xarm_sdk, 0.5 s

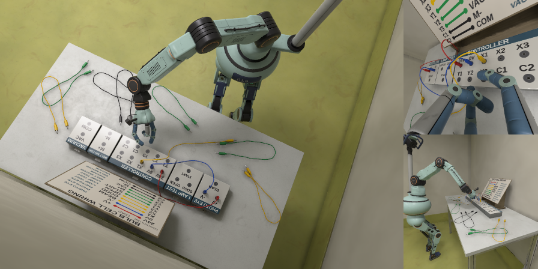R 487 -441 125, 80 22 -56, -44 -41 -80, 33, tips 0 28 103, 19 11 147, -20 11 147. Base. Camera 881 -323 1531, -31 8 -95, -9 99 11
arm.set_servo_cartesian([487.0, -441.1, 125.1, -124.8, -13.3, -65.5])
arm.set_gripper_position(197)
arm.move_thumb(0.0, 28.2, 102.5)
arm.move_index(19.4, 11.3, 146.8)
arm.move_middle(-19.8, 11.4, 146.8)
base.move(0.0, 0.0, 0.0)

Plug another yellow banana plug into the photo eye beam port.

arm.set_servo_cartesian([475.4, -396.9, 120.6, -132.5, -26.3, -45.9])
arm.set_gripper_position(196)
arm.move_thumb(0.0, 28.5, 101.8)
arm.move_index(19.3, 11.2, 146.8)
arm.move_middle(-19.8, 12.0, 147.0)
base.move(0.0, -0.1, 0.0)
